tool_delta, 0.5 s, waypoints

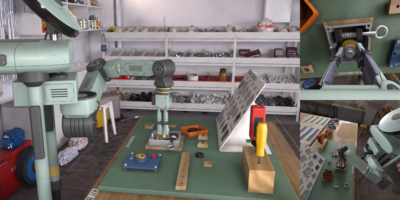R 54 423 1273, 0 100 0, -25 0 -97, 32. Base. Camera 502, 0 23 97, 100 1 0

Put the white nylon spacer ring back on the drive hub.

R500500513500500500492 B500500500
